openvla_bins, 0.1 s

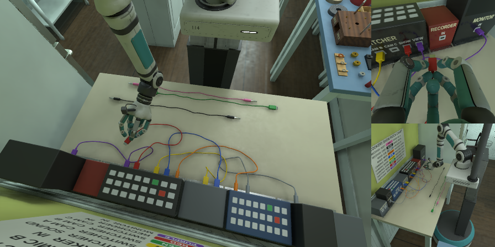R -227 47 707, -38 89 26, -22 -36 91, 21, tips 0 -28 146, 27 -9 147, 4 6 144, 12 -17 93, -8 -3 144. Base. Camera 735, -7 -41 -91

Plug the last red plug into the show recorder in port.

114 132 129 126 123 117 30 128 128 128 128 128 128 128 128 128 128 128 128 128 128 128 128 128 128
